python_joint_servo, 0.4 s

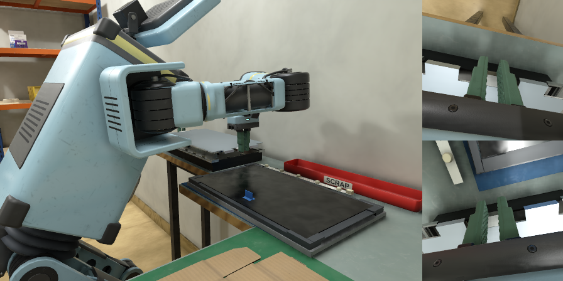R joints 125 22 -93 95 -87 90 -13, 512 -70 73, 0 -3 -100, -100 7 0, 14. L joints 125 60 -93 92 90 -90 -62, 545 395 71, 0 2 -100, 100 -6 0, 14. Torso joints 341. Base. Camera -221 -806 332, 61 77 -22, 78 -62 -2
right.servo_j([2.187, 0.383, -1.621, 1.660, -1.519, 1.570, -0.225])
right.gripper.move(0.014)
left.servo_j([2.175, 1.049, -1.615, 1.601, 1.578, -1.579, -1.085])
left.gripper.move(0.014)
torso.move(0.341)
base.move(0.000, 0.000, 0.000)

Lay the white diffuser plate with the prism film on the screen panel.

right.servo_j([2.185, 0.454, -1.611, 1.738, -1.520, 1.556, -0.221])
left.servo_j([2.170, 1.029, -1.599, 1.669, 1.595, -1.578, -1.002])
